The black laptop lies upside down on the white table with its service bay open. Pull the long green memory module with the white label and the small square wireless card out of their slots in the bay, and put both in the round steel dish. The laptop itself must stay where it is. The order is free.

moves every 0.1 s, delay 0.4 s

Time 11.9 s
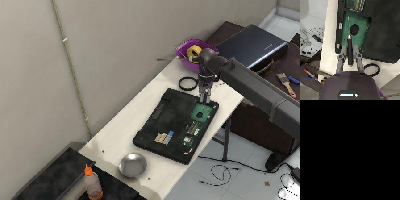C545 R532801545496597478402500521014e550754536

hold
hold
hold
R499500496
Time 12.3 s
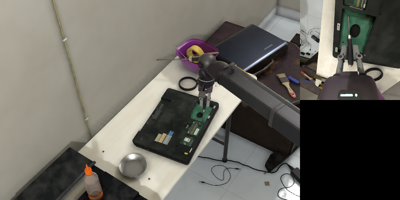C545 R532806545495597478402500521014e550759536

R498500493
R498500491
R498500492
hold
R499500499
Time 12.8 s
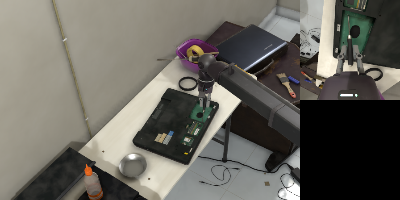C545 R531806544496597478402500521014e550759536

hold
hold
hold
hold
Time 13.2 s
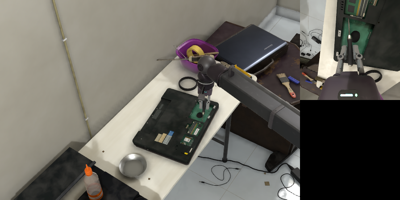C545 R531806541496597478402500521014e549759533

R501502500
R500503500
R500504500
R500504500
R500504500
R500503500
R500502500
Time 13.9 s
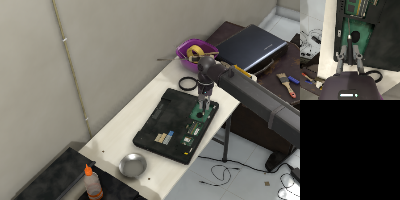C545 R531807541495597478402500521014e549759533

R500502500
hold
hold
hold
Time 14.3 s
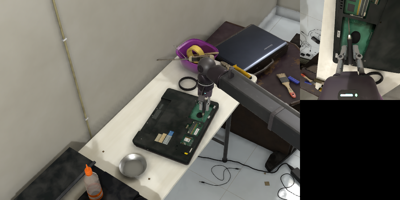C545 R531809541495597478402500521014e549761533

R499499498
R499500496
R499500495
R498500493
R499499496
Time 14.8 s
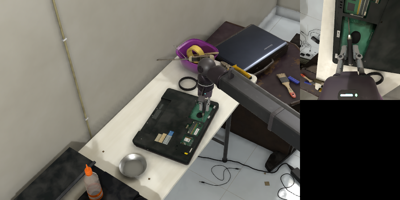C545 R531809541496597478402500521014e549761533

hold
hold
hold
R499500498
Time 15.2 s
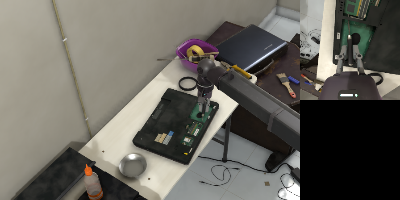C545 R530809540496597478402500521014e549762531

R499500495
R498500493
R499500494
R499500497
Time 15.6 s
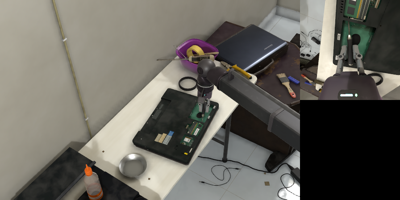C545 R530809539496597478402500521014e549761531

hold
hold
hold
R500501500
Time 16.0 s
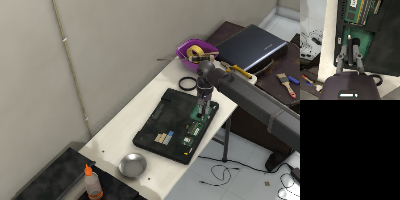C545 R530809537496597478402500521014e549761529

R500504500e501505500
R500506500e501507500
R500505500e501505500
hold
hold
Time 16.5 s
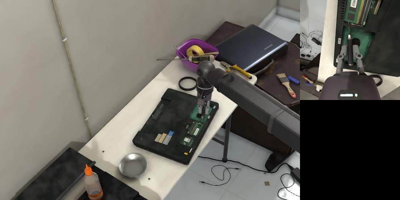C545 R530809537496597478402500521014e549762529

hold
R499499496
R498499493
R498500492
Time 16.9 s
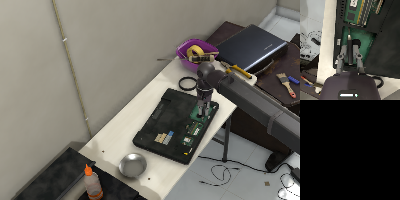C545 R530811537495597478402500521014e549763529

R498500493
R499500496
hold
hold
hold
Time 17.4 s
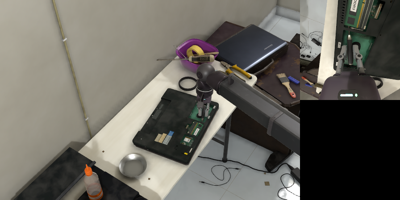C545 R529811535496597478402500521014e548763526

hold
R500501500
R500503500
R500504500
R500504500
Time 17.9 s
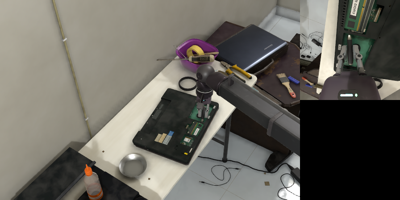C545 R529811534496597478402500521014e548763526

R500500500
hold
hold
hold
